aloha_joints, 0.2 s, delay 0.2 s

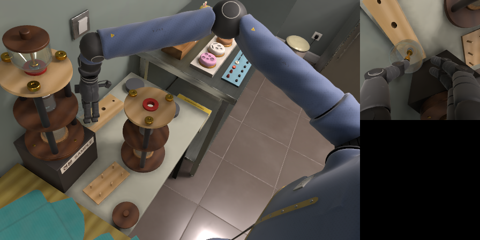R joints 105 3 -119 67 -62 24 3, 932 108 902, 4 10 -99, -91 42 0, 50, tips 0 -37 177, 15 35 178, -15 36 178. Torso joints 648. Camera 298 517 1816, 29 -56 -77, -75 -64 18
[1.826, 0.049, -2.082, 1.169, -1.085, 0.422, 0.047, 0.33, 0.000, -0.037, 0.177, 0.015, 0.035, 0.178, -0.015, 0.036, 0.178, 0.648]

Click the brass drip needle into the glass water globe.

[1.808, 0.042, -2.103, 1.157, -1.061, 0.421, 0.048, 0.33, 0.000, -0.037, 0.177, 0.015, 0.035, 0.178, -0.015, 0.036, 0.178, 0.649]
